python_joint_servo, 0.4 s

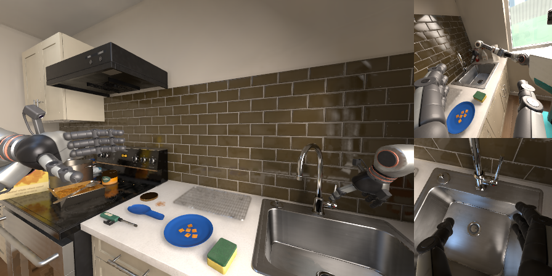R joints 22 86 20 79 -108 92 -85, 495 -731 1068, 57 -23 -79, -39 -92 -1, 111, tips 0 -65 145, 23 67 147, 0 64 147, -23 64 147. L joints 83 30 -38 76 -40 80 -155, 518 96 1279, -26 -96 -9, -89 27 -35, 126, tips 0 76 145, 23 -74 147, 0 -74 147, -23 -74 147. Torso joints 535. Base. Camera 137 -29 1334, 95 -31 -6, -31 -95 0
right.servo_j([0.379, 1.500, 0.357, 1.374, -1.891, 1.614, -1.483])
right.gripper.move(0.111)
right.move_thumb(0.000, -0.065, 0.145)
right.move_index(0.023, 0.067, 0.147)
right.move_middle(0.000, 0.064, 0.147)
right.move_ring(-0.023, 0.064, 0.147)
left.servo_j([1.445, 0.519, -0.670, 1.334, -0.702, 1.393, -2.697])
left.gripper.move(0.126)
left.move_thumb(0.000, 0.076, 0.145)
left.move_index(0.023, -0.074, 0.147)
left.move_middle(0.000, -0.074, 0.147)
left.move_ring(-0.023, -0.074, 0.147)
torso.move(0.535)
base.move(0.000, 0.000, 0.000)

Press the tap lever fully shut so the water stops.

right.servo_j([0.346, 1.439, 0.590, 1.539, -2.022, 1.881, -1.364])
right.gripper.move(0.126)
right.move_thumb(0.000, -0.076, 0.145)
right.move_index(0.023, 0.074, 0.147)
right.move_middle(0.000, 0.074, 0.147)
right.move_ring(-0.023, 0.074, 0.147)
left.servo_j([1.444, 0.519, -0.671, 1.334, -0.703, 1.392, -2.698])
